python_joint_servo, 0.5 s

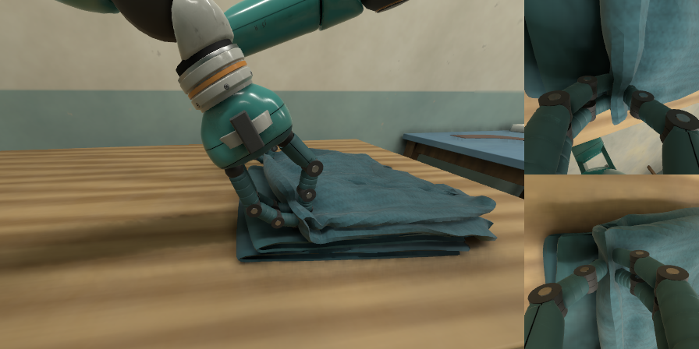R joints 108 52 -91 83 -91 102 -17, 527 -254 71, -18 -46 -87, -28 -82 49, 3, tips 0 -12 147, 12 8 148, -12 9 148. L joints 115 27 -90 105 -84 46 -10, 325 -173 67, -17 -44 -88, -30 -83 48, 4, tips 0 17 147, 12 -5 147, -12 -5 147. Torso joints 413. Base. Head -30 24. Camera 180 -46 197, 79 -46 -41, -50 -87 0
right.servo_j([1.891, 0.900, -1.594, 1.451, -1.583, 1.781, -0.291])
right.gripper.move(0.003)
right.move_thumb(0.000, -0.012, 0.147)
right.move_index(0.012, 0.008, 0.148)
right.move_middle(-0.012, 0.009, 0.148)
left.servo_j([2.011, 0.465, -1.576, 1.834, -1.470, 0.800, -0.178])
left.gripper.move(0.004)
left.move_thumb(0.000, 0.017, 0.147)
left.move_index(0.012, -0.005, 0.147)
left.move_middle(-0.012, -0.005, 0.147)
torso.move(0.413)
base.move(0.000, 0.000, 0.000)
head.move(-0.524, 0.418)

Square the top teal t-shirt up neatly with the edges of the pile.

right.servo_j([1.909, 0.902, -1.595, 1.450, -1.569, 1.793, -0.296])
right.gripper.move(0.000)
right.move_thumb(0.000, 0.003, 0.139)
right.move_index(0.012, -0.005, 0.142)
right.move_middle(-0.012, -0.005, 0.142)
left.servo_j([2.022, 0.475, -1.560, 1.840, -1.449, 0.814, -0.185])
left.gripper.move(0.000)
left.move_thumb(0.000, -0.001, 0.140)
left.move_index(0.012, 0.007, 0.142)
left.move_middle(-0.012, 0.006, 0.142)
head.move(-0.522, 0.416)
